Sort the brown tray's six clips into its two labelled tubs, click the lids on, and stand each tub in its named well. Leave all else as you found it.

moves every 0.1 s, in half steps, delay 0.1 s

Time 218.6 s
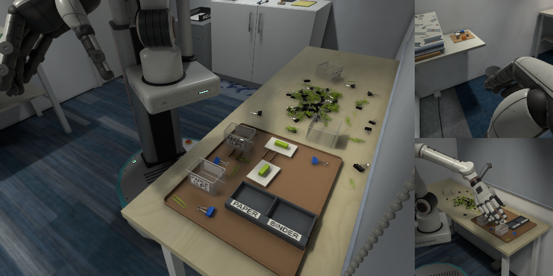C538 R431541353515576437403499476136t521485675i530648677m506649678r482650673l460647646e452469505

hold
Ri499500500m500498500
Ri497500500m500473498r500485502l500497502
Ri494500500m501437479r501441491l502469509
Ri493500499m502423446r502417458l509424494
Rm503446439r503431425l510414454
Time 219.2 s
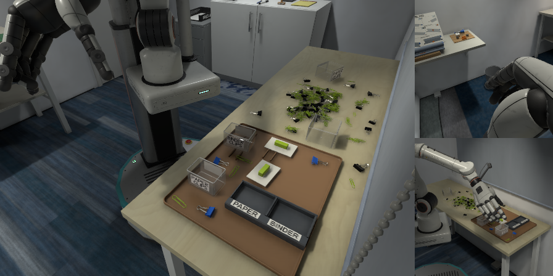C538 R431541353515576437403500476109t521484675i524647677m507583653r483588660l464608655e452469505

Rm502478458r502469435l506447436
Rm501496484l501487452
Rm500499491r501500492l499502479
Ri500501500r501500497l501501493
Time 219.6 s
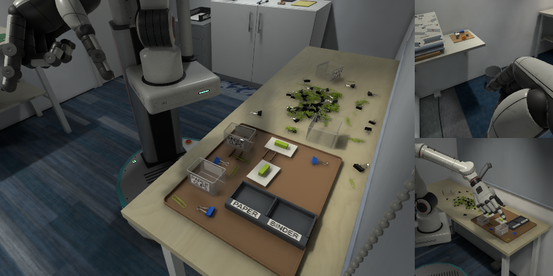C538 R431541353515576437403499476097t521484675i522643678m509562610r485557596l469555589e452469505

R513502502t500506501i500496500l501500496
R534506508500498500500t500511501i500490500
R559510512501492502500t500513501i500488500m500500499
R580514518503486500500t500513500i500489500
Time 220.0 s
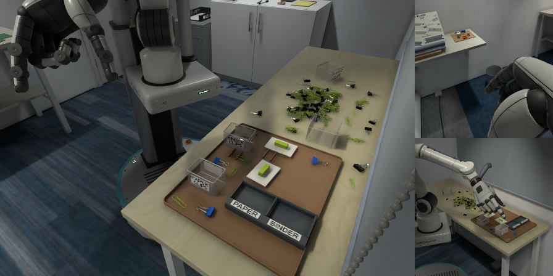C538 R438543355516577438403499474081t522495677i522633678m508562606r486557594l469555585e450469506

R595514520504482499500t500512500i500488500
R602516522506478500500t499512500i499488500
R606518521506474500500t500513500i500489500
R608518523506472500500t500512500i500489494
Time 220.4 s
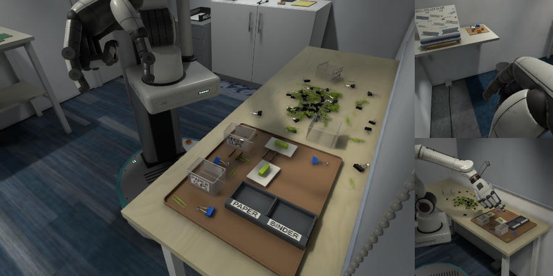C538 R460546360523579443408498461058t521511677i521618678m509562605r486557594l469555585e443470507

R608520523507472502500t501510499i500488488
R606518521508472501500t500509494i501488481
R606518521507472499500t500510486i502489485
R606518521506472500500t501508483i502490491
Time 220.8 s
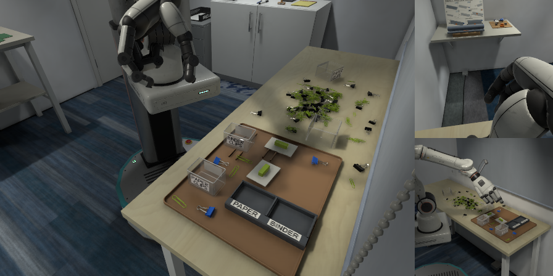C538 R483550365531581451417498445035t522525670i523601659m509562605r486557594l469555585e437469502

R608520523506472500500t500503491i502490497
R608518523506472500500t501506491i501494499
R609518521507472502500t501510495i500495500
R606518521507472502500t502511495i500498500
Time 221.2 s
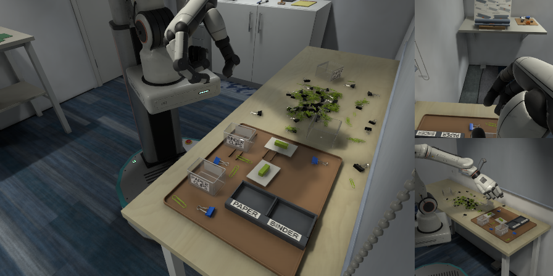C538 R507554370537584460429498430021t523534656i525592656m509562605r486557594l469555585e438467493

R606520521506472500500t501508499
R606518521504472502500t500499500
R606518521504472502500t500502498i501495498m500500499r500501498l501501498
R606520521504472502500t500499500i500499500m500500501r500501500l501500499
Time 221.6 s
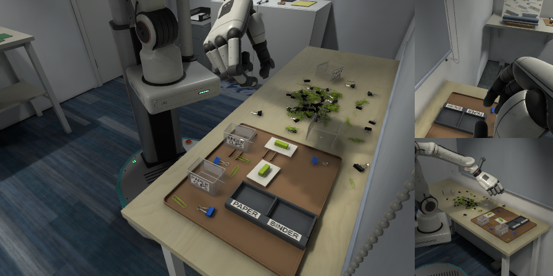C538 R530559376541586470443499418015t524540654i525590656m509561605r486557593l470555585e445465484

R608520523504472502500t501502499i500498499m500501500
R605520522504474502500t501507498i501494498m500501497r500500498l500500498
R601520521503476503500t500502500i499501500m500501500r500500501l500500501
R595520520501482502500m500500502l500500501
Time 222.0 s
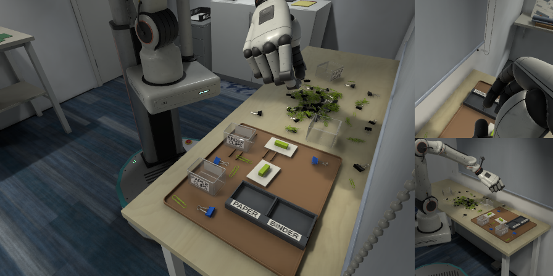C538 R553564381543588480459499409008t525545653i525586655m509562603r486557592l470556583e456464475

R575518516502488499500i499504502
R553516512t500499501
R527510506
R508504503
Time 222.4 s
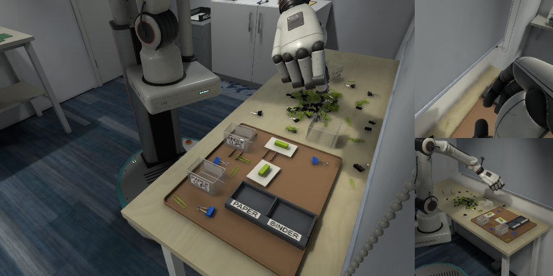C538 R565567384543589483464500407012t524543655i525590657m509562606r486557594l470555585e464465471

hold
R497498500
hold
hold
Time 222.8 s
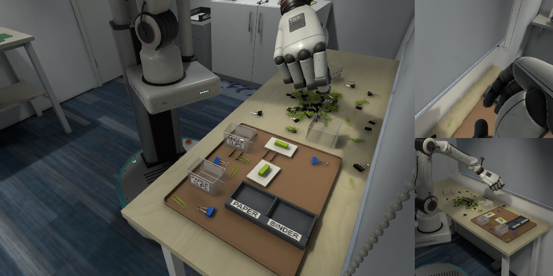C538 R565567384544588483464500407012t524543655i525591657m509562606r486557594l470555585e464465471

hold
R497498500
hold
R497498500
R497498500
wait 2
R497506500e500508500
R497516500e500518500
R497528500e500530500
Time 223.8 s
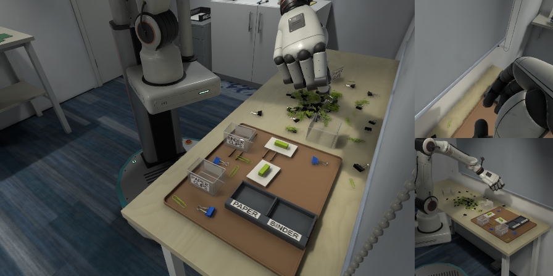C538 R565569384544588483464500407012t524543655i525591657m509562606r486557594l470555585e464467471

R497538500e502538499
R497548500e504542499
R498548501e504542499
R498542501e502540499
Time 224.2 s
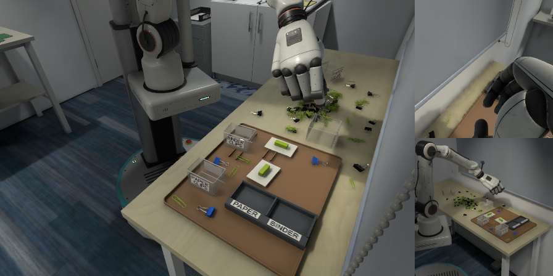C538 R565578384544588483464500407012t524543655i525591657m509562606r486557594l470555585e465475471

R497538500e500540500
R497538500e500540500
R497536500e500540500
R498538501e500540500
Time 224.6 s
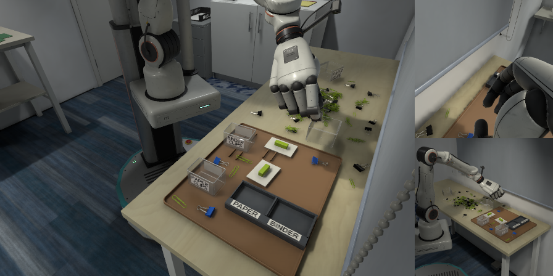C538 R565587384544588483464500407012t524543655i525591657m509562606r486557594l470555585e465484471

R498540501e502540499
R497538500e500540500
R499536498e500540500
R499536498e500540500
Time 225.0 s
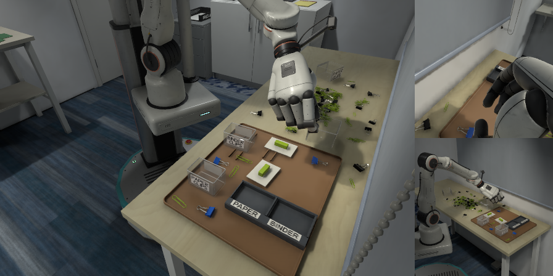C538 R565596384544588483464500407012t524543655i525591657m509562606r486557594l470555585e465493471

R498538501e500540500
R498538501e498540501
R497538500e500542500
R497540500e500542500
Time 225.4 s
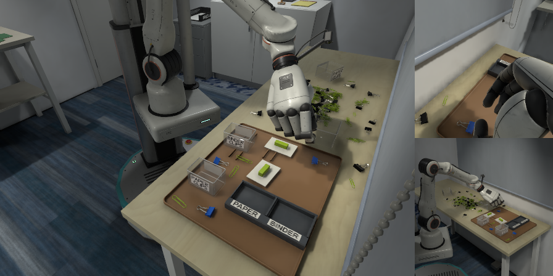C538 R565604384544588483464500407012t524543655i525591657m509562606r486557594l470555585e465502471

R497536500e498542501
R498526501e494540502
R498512501e496526501
hold
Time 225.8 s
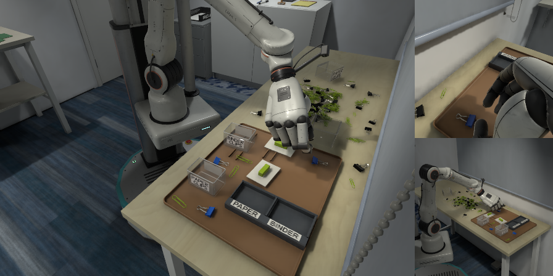C538 R565611384544588483464500407012t524543655i525591657m509562606r486557594l470555585e464509471

hold
hold
hold
hold
R501520492500498500500
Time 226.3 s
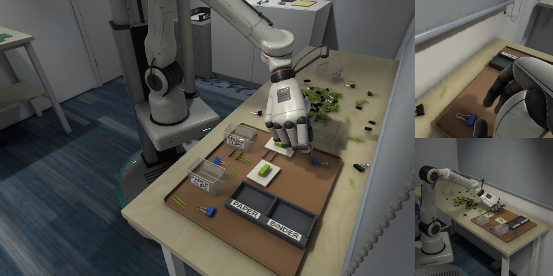C538 R565611384544588483464500407012t524543655i525591657m509562606r486557594l470555585e464509471

R502538485500496500500
R505546485502494499500
R509538489502496499500
R510530494
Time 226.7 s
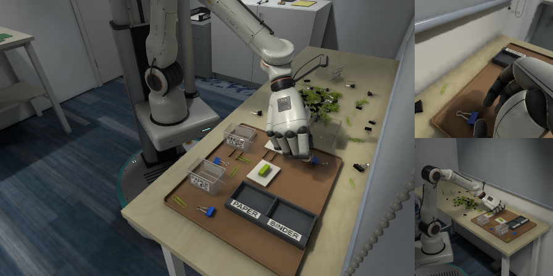C538 R566619381545588485467501406012t524543655i525591657m509562606r486557594l470555585e469510468

R509520495
R504510499
R500502500
hold
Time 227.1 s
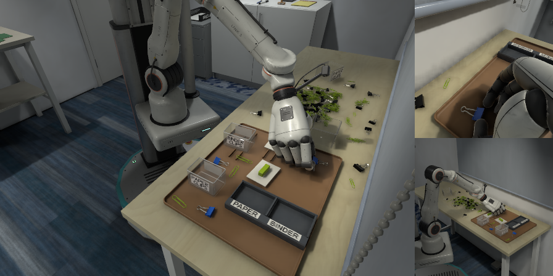C538 R568623380545588485467501406012t524543655i525591657m509562606r486557594l470555585e472511466

hold
Rt500506500i501495500
hold
Ri501495500
Rt500498500i500499500
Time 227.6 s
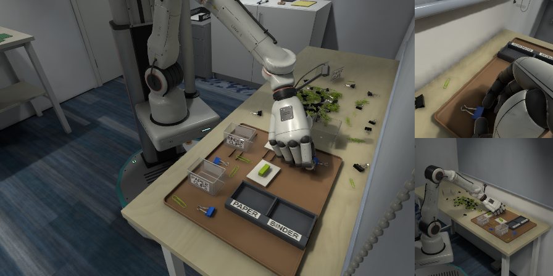C538 R568623380545588485467501406006t525547655i525587657m509562606r486557594l470555585e472511466

Rt500500499i500497499m500500499r499500499l500500499
Rt500503498i500495498m500500495r499500496l500500496
Rt501505498i501494497l501501496
Rm500500495r500500496l501501496
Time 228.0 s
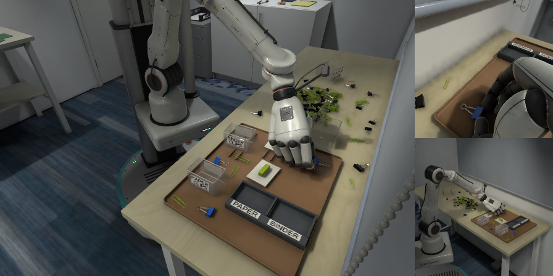C538 R568623380544588485467501406006t524546655i525585657m509562602r486557591l469556582e472511466

Rt501507498i501494498m500500496r500500496l501501496
Rm500500496r500501496
Rt500507497m500500496r500501496l501501497
Rm500500496r500501496l500501497
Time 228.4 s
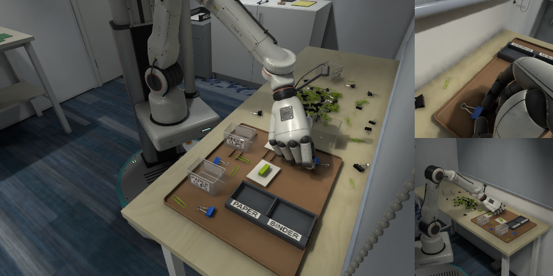C538 R568623380544588485467501406006t525546655i525585657m509562597r486558586l470557578e472511466

Rm500500496r500501496l500501497
R497490500m500500496r500501496l500501497
R496474501m500501496l500501497
R483460507500504500500r500502498
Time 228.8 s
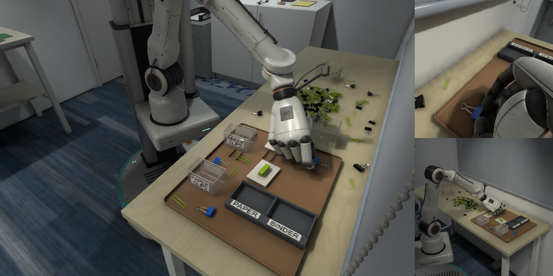C538 R568622380544588485467501406006t524547655i525585657m509562592r486559582l469558574e470511467

R463456519500512500500
R441458530500520500500m500501499r499502499
R425462539500530500500
R417468541500536500500
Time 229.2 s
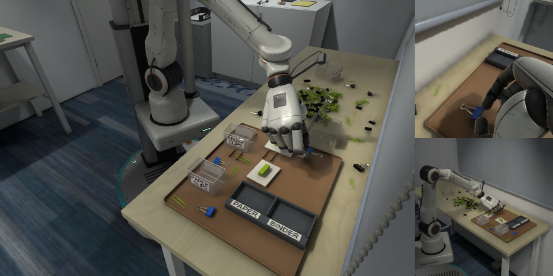C538 R559613385543588480457500410006t524547655i525585657m509564589r486561580l469559572e460509473

R414472544501536502500
R414476544501536502500
R412480545501538502500
R412486545503536500500
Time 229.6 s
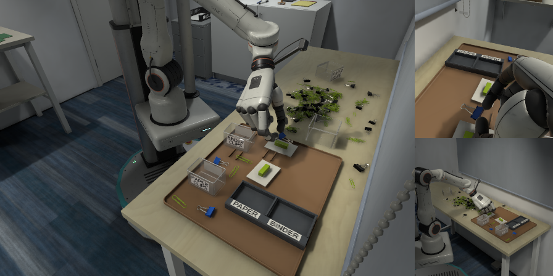C538 R540607394536588469434500425007t524547655i525585657m509564589r485561580l469559572e448509479

R412488545504536502500
R415494543503536503500
R424502538503532503500
R440512529501522502500
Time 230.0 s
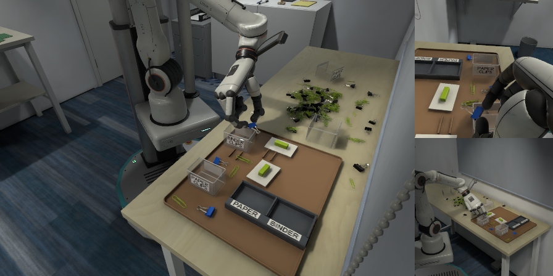C538 R521605403527588461417501444007t524547655i525585657m509564589r485561580l469559572e438510482

R464522516501512502500
R481522509
R494512502
hold
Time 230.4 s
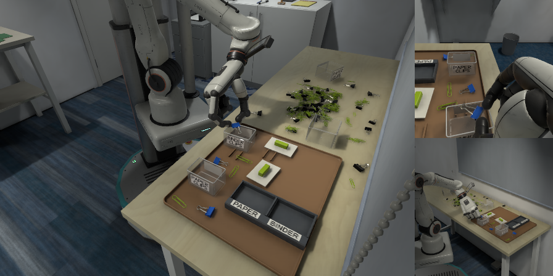C538 R514609406524588460413501451007t524547655i525585657m509564589r485561580l469559572e437510483

hold
hold
Rt500503499i500497499
R497498500t501500500i500499500
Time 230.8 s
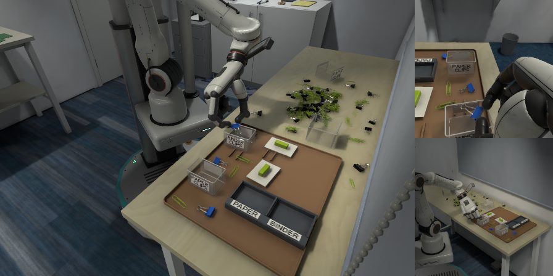C538 R514609406524588460413501451007t524547655i525585657m509564589r485561580l469559572e437510482

Rt500499500i500501500
R500496500t500498500i500502500
R500482500t499493500i499508500m500498507r500499502l501498505
R497468497t499488502i498513500m500499508r500497509l500498504
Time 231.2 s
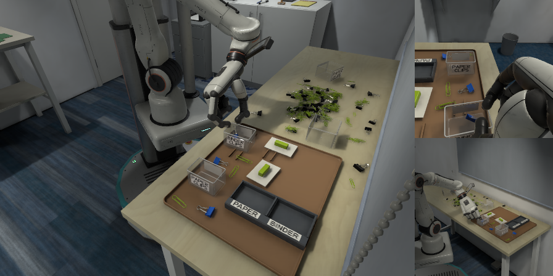C538 R514608406523589460413501451009t524545655i525586657m509564589r485561580l469559573e436510483

R488470481501496502500t498485505i497516504m500500508r500498506l501497508
R477478462503490503500t496485513i497517514m500500508
R463482442504484505500t498486518i498509517m500499507r500500503l501500504
R452482427504478505500t500493513i500503511m500499506l501500503
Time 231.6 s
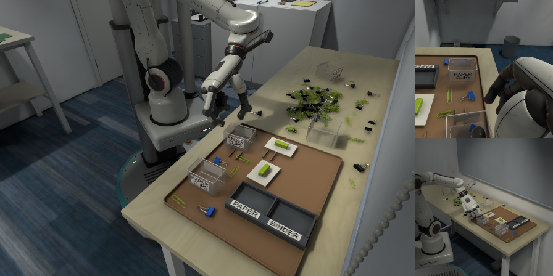C538 R511602401524590463416501446037t521527665i521607667m509562601r486558587l469555581e432511487

R447486419505474506500t501497506i500503505r500500503
R446488414505472506500t500497502i500504502r500500503l500500502
R445490413504472507500t500499500r500500503l500500502
R445492413502472509500t500502499
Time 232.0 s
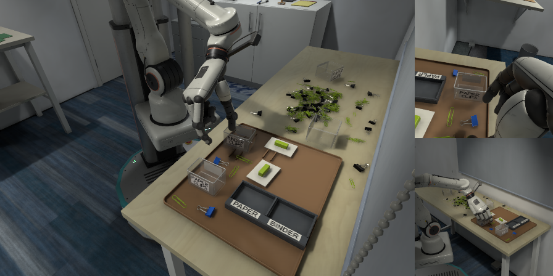C538 R500600384528592474428502430045t521520676i521612676m509562605r486558591l469556584e434513498

R451496420501476507500t500501500r500499502
R458500428501480507500
R468504443498488504500
R480508462497496503500
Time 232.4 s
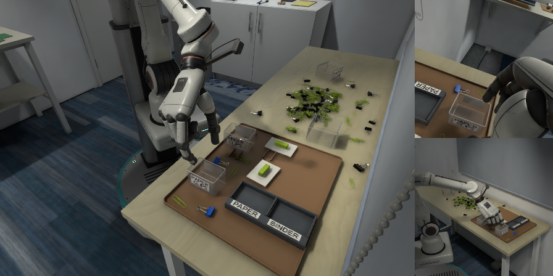C538 R491600368528594482442502418045t521521676i521612676m509562605r486557594l469555585e443511496

R490506482
hold
hold
hold
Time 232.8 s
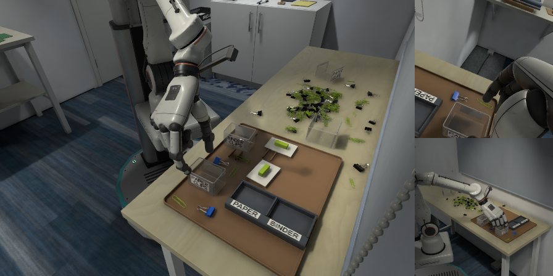C538 R489601364527594481443500418045t521521676i521612676m509562605r486557594l469555585e444511495

hold
hold
R502500499
hold
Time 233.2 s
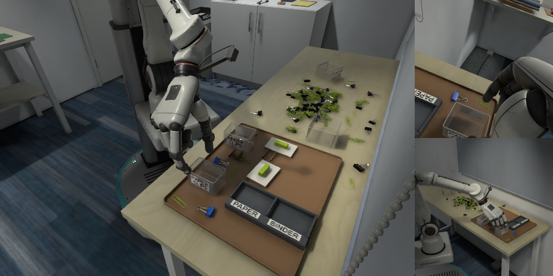C538 R489601364527594481443500418045t521521676i521612676m509562605r486557594l469555585e444511495

R500500500
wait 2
R507518496
R512538492499498498500
R513544491
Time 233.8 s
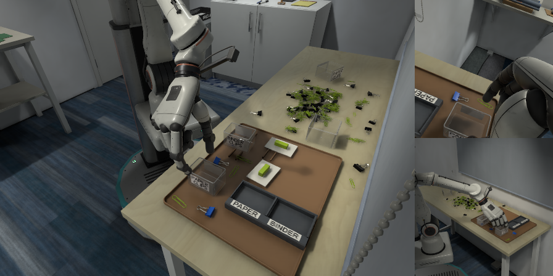C538 R490604363527594481443500418045t521521676i521612676m509562605r486557594l469555585e445510492

R512536492
R510530494
R507524496
hold
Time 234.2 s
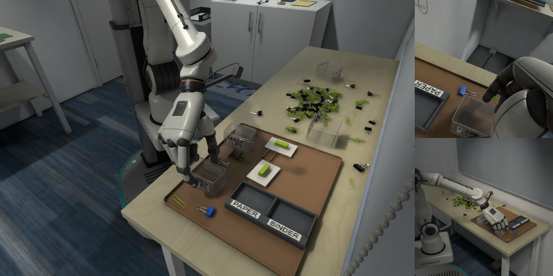C538 R493611362528594481443500418045t521521676i521612676m509562605r486557594l469555585e447509487

R500502500
hold
hold
Rt500502496i500495491
Rt500504492
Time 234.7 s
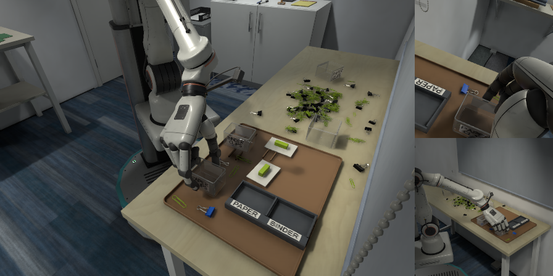C538 R493612362528594481443500418043t521522675i521610674m509562605r486557594l469555585e447509487

Ri500496491
Rt500500499i501496491
Ri501496491
Rt501504495i502496493
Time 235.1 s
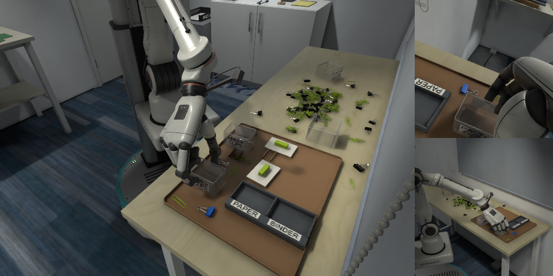C538 R493612362528594481443500418037t521524670i523603660m509562605r486557594l469555585e447509487

Rt501506488i501496496
Rt500504493i500499500
Rt499502503i500497500m500500499r500500499l501500499
Rt499503505i501494499m500500496r500500496l501501496
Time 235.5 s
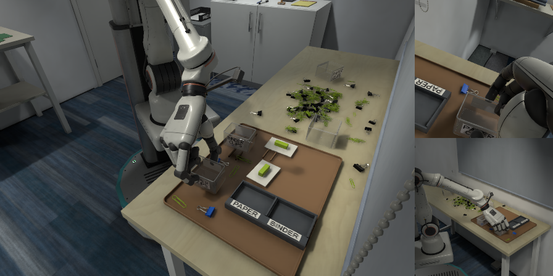C538 R493612362528594481443500418035t522526664i523603658m509562605r486557594l469555585e447509487

Rt500507503i501492498m500499495
Rt501508500i501494498m500500495r500500496l501501496
Rt501509497i501494497m500500495r500500496l501501496
Rt501509496m500500496r500501496
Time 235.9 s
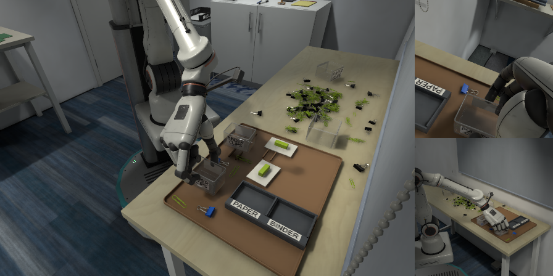C538 R493612362528594481443500418034t521526667i523600657m509562599r486557588l470557579e447509487

Rm500500496r500501496l500501497
Rm500500496r500501496l500501497
Rm500500496r500501496l500501497
R501490502m500500496r500501496l500501497
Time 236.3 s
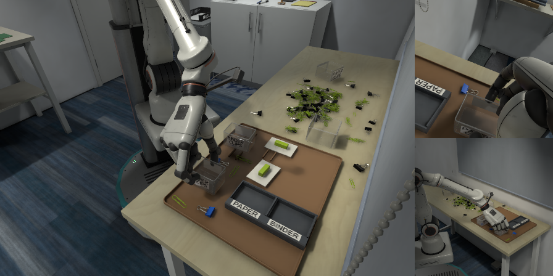C538 R493612362528594481443500418034t521526665i523600656m509562593r486558583l469558575e447509487

R506474500
R524464503m500502497r499502498l500501498
R552464508
R578468514
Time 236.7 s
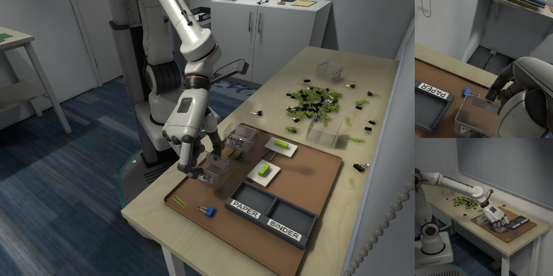C538 R498606362528594480443500418035t521526665i523600656m509563589r486560580l469560573e446509488

R600474516
R609482518
R612488519
R614494517
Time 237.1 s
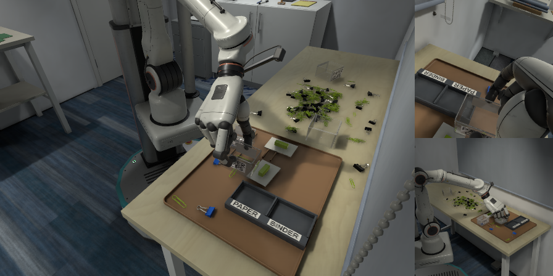C538 R521602366527594480443499418035t521526665i523600656m509564589r486560580l469560572e451508479

R614498517
R612502519
R612506519500498497500
R605516517t502508499i501494498r500501499
